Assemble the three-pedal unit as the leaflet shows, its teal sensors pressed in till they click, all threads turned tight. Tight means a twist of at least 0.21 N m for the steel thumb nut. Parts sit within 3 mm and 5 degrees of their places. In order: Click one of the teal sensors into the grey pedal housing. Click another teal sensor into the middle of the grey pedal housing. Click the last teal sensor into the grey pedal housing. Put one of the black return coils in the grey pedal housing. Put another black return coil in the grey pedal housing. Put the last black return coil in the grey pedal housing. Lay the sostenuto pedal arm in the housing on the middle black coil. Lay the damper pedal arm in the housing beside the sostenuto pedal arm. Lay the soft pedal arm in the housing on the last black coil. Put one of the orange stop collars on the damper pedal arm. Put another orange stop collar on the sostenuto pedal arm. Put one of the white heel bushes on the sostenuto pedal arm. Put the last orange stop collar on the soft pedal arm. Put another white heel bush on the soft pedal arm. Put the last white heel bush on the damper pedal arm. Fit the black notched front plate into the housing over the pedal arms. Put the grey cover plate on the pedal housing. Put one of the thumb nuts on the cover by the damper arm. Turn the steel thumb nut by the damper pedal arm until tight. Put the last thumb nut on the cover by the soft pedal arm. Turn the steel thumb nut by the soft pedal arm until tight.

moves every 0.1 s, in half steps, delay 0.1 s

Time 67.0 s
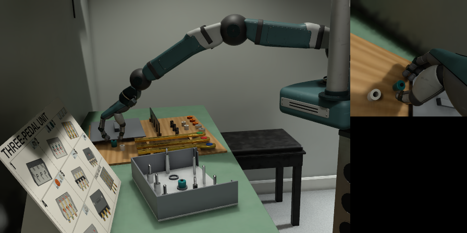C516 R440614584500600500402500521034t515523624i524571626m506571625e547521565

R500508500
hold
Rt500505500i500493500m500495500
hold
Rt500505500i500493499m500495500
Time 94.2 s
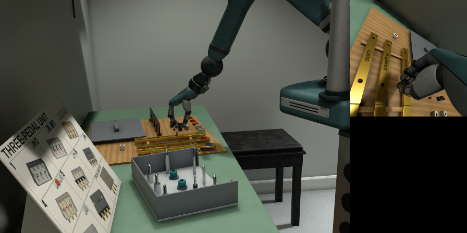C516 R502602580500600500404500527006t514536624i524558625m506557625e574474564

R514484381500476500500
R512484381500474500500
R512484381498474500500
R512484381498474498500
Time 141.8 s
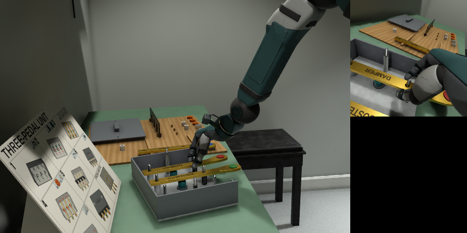C516 R509612514455588489474498596016t516525624i515567626m507545563e580495458

Rm499500505
Rm499501504
hold
Rm500500502
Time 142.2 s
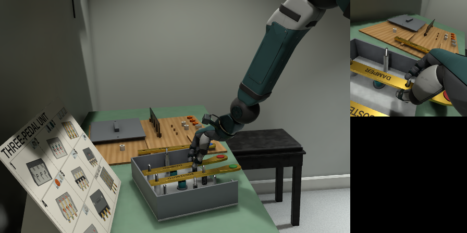C516 R509612514455588489474498596016t516525624i515568626m506544570e580495458

R500496500m500500502
R500482500
R500464500m500500502
R500448500
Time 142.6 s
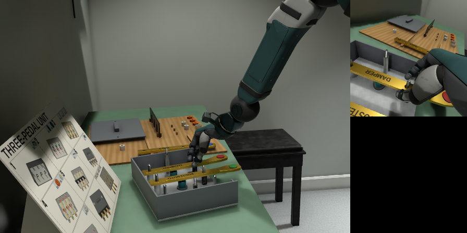C516 R509608514455588489474498596016t516525624i515568626m506544573e581492457

R502440500
R500446500m500499501
R500458500
R500478500
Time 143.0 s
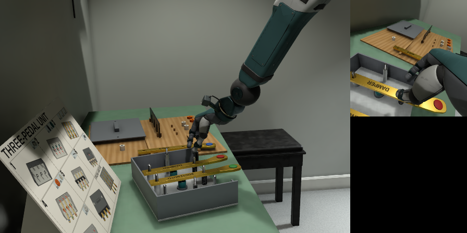C516 R509598514455588489474498596016t516525624i515568626m506544574e584487455

R500492500
hold
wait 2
Rt499497501i499505501
Rt499485502i499517502
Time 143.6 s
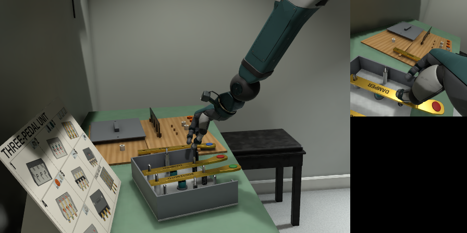C516 R509597514455588489474498596016t516525624i515568626m506543574e584485454

Rt499472501i499529500
Rt500469498i500530497
Rt501476496i501520496
hold
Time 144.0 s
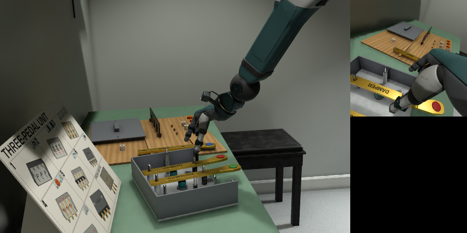C516 R509597514455588489474498596064t515493624i515602625m506543574e584485454

hold
hold
hold
R500500504t500502501i500499500
R502506526500504500500t500516501i500488501
